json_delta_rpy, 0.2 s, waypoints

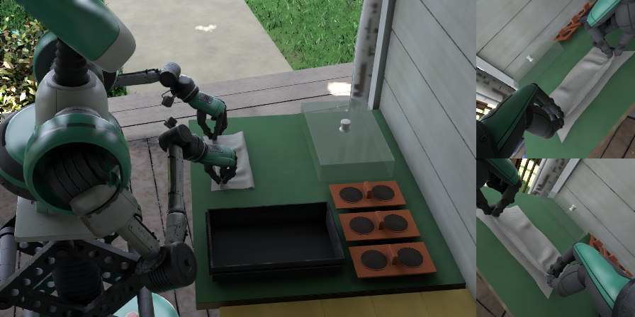R 381 88 823, 13 3 -99, 97 21 14, 0, tips 16 32 124, 23 44 124, 7 44 124, -10 43 56, -22 42 51. L 397 283 822, 12 -6 -99, -90 41 -14, 0, tips 15 -31 124, 22 -43 123, 5 -41 122, -10 -43 56, -22 -42 51. Base. Camera 154 -1150 1856, 17 77 -61, 98 -22 -1

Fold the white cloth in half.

{"right": {"position": {"x": 0.2, "y": -0.1, "z": 0.3}, "grip": 0.16, "thumb": {"thumb_x": -0.5, "thumb_y": -7.0, "thumb_z": 0.5}, "index": {"index_x": 1.6, "index_y": 21.6, "index_z": 3.0}, "middle": {"middle_x": 0.4, "middle_y": 22.1, "middle_z": 1.4}, "ring": {"ring_x": 0.0, "ring_y": -1.6, "ring_z": 5.6}, "little": {"little_x": 1.0, "little_y": -2.1, "little_z": 4.6}}, "left": {"position": {"x": 0.3, "y": 0.1, "z": -0.1}, "grip": 0.18, "thumb": {"thumb_x": 0.0, "thumb_y": 6.8, "thumb_z": 0.4}, "index": {"index_x": 2.6, "index_y": -22.3, "index_z": 3.1}, "middle": {"middle_x": 1.5, "middle_y": -25.3, "middle_z": 3.5}, "ring": {"ring_x": 0.0, "ring_y": 1.6, "ring_z": 6.1}, "little": {"little_x": 0.5, "little_y": 1.6, "little_z": 5.6}}}
